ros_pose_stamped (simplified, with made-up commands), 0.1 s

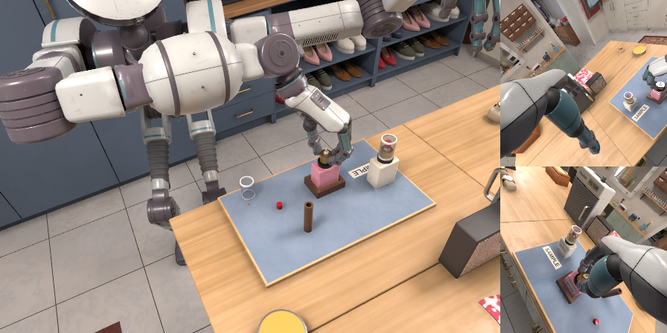R 516 415 1003, -2 0 -100, 67 75 -1, 17, tips 21 41 153, 33 77 154, 9 81 154. L 456 699 1233, 0 0 -100, -100 0 0, 119, tips 21 14 152, 30 -130 154, 6 -130 154. Camera 1145 214 1606, -71 3 -70, 13 99 -8
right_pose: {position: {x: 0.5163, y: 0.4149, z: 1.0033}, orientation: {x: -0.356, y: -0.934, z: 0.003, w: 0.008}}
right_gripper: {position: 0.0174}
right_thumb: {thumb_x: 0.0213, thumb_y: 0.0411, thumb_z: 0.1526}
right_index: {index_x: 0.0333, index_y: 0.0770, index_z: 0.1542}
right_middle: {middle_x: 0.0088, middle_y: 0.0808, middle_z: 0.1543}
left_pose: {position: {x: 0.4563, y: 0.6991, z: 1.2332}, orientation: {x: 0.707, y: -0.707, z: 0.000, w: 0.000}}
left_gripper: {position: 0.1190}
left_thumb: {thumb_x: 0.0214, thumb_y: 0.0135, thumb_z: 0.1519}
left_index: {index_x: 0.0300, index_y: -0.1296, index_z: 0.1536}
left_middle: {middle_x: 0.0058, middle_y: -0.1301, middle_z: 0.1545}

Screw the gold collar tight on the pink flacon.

right_pose: {position: {x: 0.5162, y: 0.4157, z: 1.0022}, orientation: {x: -0.532, y: -0.847, z: 0.001, w: 0.002}}
right_gripper: {position: 0.0024}
right_thumb: {thumb_x: 0.0233, thumb_y: 0.0539, thumb_z: 0.1485}
right_index: {index_x: 0.0323, index_y: 0.0720, index_z: 0.1522}
right_middle: {middle_x: 0.0084, middle_y: 0.0730, middle_z: 0.1515}
left_pose: {position: {x: 0.4558, y: 0.6994, z: 1.2333}, orientation: {x: 0.707, y: -0.707, z: 0.000, w: 0.000}}
